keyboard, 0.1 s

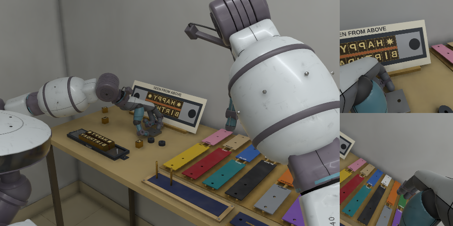R 176 275 670, 0 100 0, 64 0 77, 119, tips 21 -14 152, 30 130 154, 6 130 155. L -62 556 1148, 34 90 -27, -60 -1 -80, 33, tips 24 -22 137, 23 -95 139, 8 -54 93. Base. Camera 562, 0 38 92, 100 -1 0

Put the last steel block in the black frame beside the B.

L> x3 thumb 0 -3 -4 index 1 3 -4
